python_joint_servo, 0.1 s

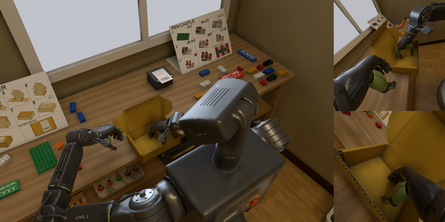R joints 23 17 -38 104 16 -74 21, 478 -59 18, 2 1 -100, 93 38 2, 55, tips 15 12 125, 21 81 125, 4 81 125, -13 82 122, -28 84 109. L joints 52 51 -56 99 94 -56 -19, 479 141 139, -10 -26 -96, -56 81 -16, 33, tips 15 -23 125, 21 -70 125, 4 -72 125, -13 -70 122, -28 -73 109. Torso joints 405. Base. Camera -212 334 1082, 57 -37 -73, -55 -84 0
right.servo_j([0.394, 0.302, -0.664, 1.819, 0.277, -1.295, 0.361])
right.gripper.move(0.055)
right.move_thumb(0.015, 0.012, 0.125)
right.move_index(0.021, 0.081, 0.125)
right.move_middle(0.004, 0.081, 0.125)
right.move_ring(-0.013, 0.082, 0.122)
right.move_little(-0.028, 0.084, 0.109)
left.servo_j([0.910, 0.888, -0.972, 1.729, 1.643, -0.974, -0.326])
left.gripper.move(0.033)
left.move_thumb(0.015, -0.023, 0.125)
left.move_index(0.021, -0.070, 0.125)
left.move_middle(0.004, -0.072, 0.125)
left.move_ring(-0.013, -0.070, 0.122)
left.move_little(-0.028, -0.073, 0.109)
torso.move(0.405)
base.move(0.000, 0.000, 0.000)

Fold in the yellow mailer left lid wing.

right.servo_j([0.386, 0.305, -0.665, 1.816, 0.271, -1.279, 0.362])
right.gripper.move(0.053)
right.move_thumb(0.016, 0.013, 0.125)
right.move_little(-0.027, 0.084, 0.109)
left.servo_j([0.913, 0.883, -0.981, 1.675, 1.684, -0.928, -0.245])
left.gripper.move(0.019)
left.move_thumb(0.016, -0.030, 0.122)
left.move_index(0.021, -0.066, 0.124)
left.move_middle(0.004, -0.069, 0.125)
left.move_ring(-0.013, -0.071, 0.122)
left.move_little(-0.028, -0.072, 0.109)
